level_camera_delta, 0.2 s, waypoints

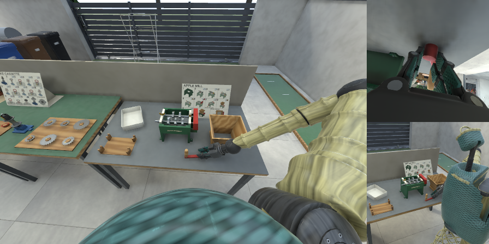R 124 757 431, -68 71 20, -30 -2 -95, 29. Base. Head -19 46. Camera 791, 0 72 70, 100 0 0

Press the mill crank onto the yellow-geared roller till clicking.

R499497499500500497471 B500500500
